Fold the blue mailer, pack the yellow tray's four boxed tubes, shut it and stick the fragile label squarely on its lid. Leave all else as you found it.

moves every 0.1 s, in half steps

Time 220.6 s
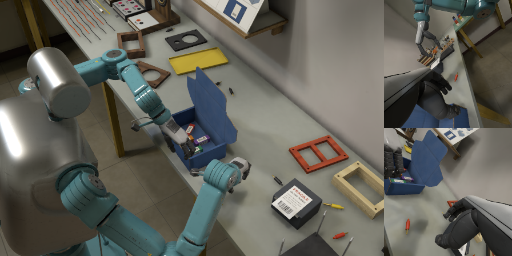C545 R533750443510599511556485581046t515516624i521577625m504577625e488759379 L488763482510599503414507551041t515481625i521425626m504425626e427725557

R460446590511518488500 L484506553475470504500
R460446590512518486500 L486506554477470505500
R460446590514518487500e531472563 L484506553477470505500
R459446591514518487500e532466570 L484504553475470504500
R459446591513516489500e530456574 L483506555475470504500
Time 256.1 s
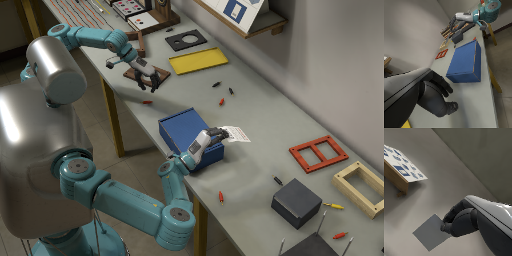C545 R525749488582526551522404514000t516543624i521553625m505552625e489735391 L454758562505600498404506527023t515472624i521434626m504434625e366727602

hold
hold
hold
hold
hold
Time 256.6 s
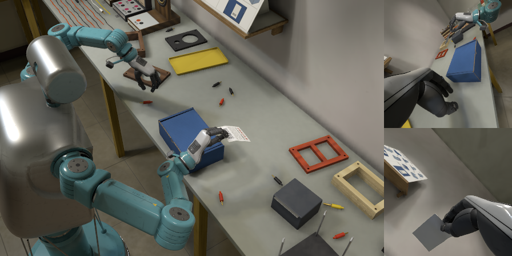C545 R525749488582526551522404514000t516543624i521553625m505552625e489735392 L454758562505600498404506527023t515472624i521434626m504434625e366727603

hold
R479504513499500497500
R456510530497502496500 L504500497500502500500
R435514544497502496500 L524502486501508503500
R424518551498502495500e517534576 L549504470502516505500
